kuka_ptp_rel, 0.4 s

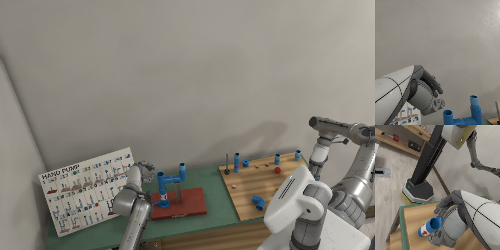R joints 43 89 -67 68 136 -88 -127, 415 -663 108, 0 0 -100, -27 96 0, 48, tips 13 19 134, 25 82 136, 7 83 135, -11 43 71. L joints 47 38 -41 98 50 -21 42, 764 31 299, 25 -76 -59, -76 23 -61, 12, tips 16 -37 134, 26 -64 135, 6 -65 135, -11 -44 71. Torso joints 721. Base. Camera -209 504 1300, 67 -46 -58, -60 -80 -6

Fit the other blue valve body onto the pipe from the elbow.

R: PTP_REL {A1 0.79, A2 -1.75, A3 -3.30, A4 -1.89, A5 0.73, A6 1.64, A7 -1.92}
R: GRIP(47.4)
L: PTP_REL {A1 0.14, A2 0.11, A3 0.13, A4 0.19, A5 0.02, A6 -0.24, A7 0.18}
L: GRIP(12.1)
SET_torso({t1 -2.7})
